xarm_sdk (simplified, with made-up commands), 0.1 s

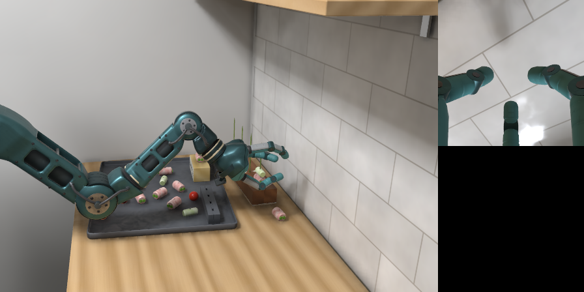R 747 8 153, 98 6 -19, 14 50 86, 45, tips 0 -31 152, 26 15 152, -27 15 152. Base. Camera 355 -980 587, 22 91 -35, 97 -24 1
arm.set_servo_cartesian([747.1, 7.9, 153.3, 102.5, 28.7, 99.3])
arm.set_gripper_position(259)
arm.move_thumb(0.0, -31.1, 152.4)
arm.move_index(26.4, 15.3, 152.2)
arm.move_middle(-26.7, 15.4, 152.0)
base.move(0.0, 0.0, 0.0)

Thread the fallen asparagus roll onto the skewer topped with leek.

arm.set_servo_cartesian([750.7, 10.3, 153.6, 116.3, 41.9, 120.4])
arm.set_gripper_position(261)
arm.move_thumb(0.0, -30.7, 152.1)
arm.move_index(26.8, 15.2, 152.3)
arm.move_middle(-27.1, 15.3, 152.1)
